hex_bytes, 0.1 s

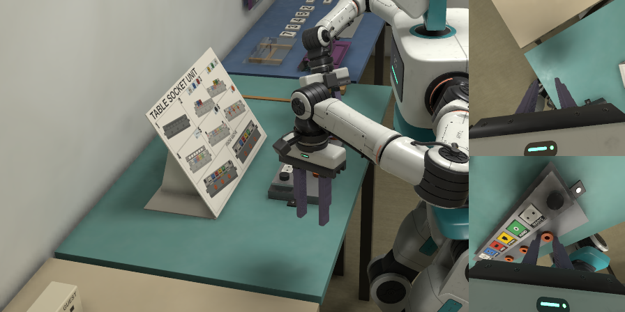R 216 921 1724, 16 90 -41, 93 0 37, 31. L 107 842 1220, 0 100 0, -78 0 62, 43. Base. Camera 965, -3 49 87, 100 7 0

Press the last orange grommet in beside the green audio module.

80180081D800800800D5C800800800800800800AAD800800800
